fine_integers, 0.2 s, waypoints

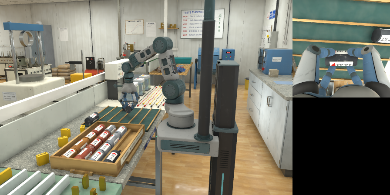R 431 -256 92, 0 0 -100, -67 -74 0, 55, tips 0 -37 155, 38 0 157, 0 37 156, -38 0 157. Base. Camera -46 1262 537, 22 -94 -24, -97 -23 -1
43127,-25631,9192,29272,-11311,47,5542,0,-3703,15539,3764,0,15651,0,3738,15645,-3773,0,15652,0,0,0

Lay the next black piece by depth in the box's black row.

42296,-21518,11926,30399,-7710,-44,4051,0,-1363,14568,-112,0,13721,0,-75,13721,59,0,13703,2,1,2
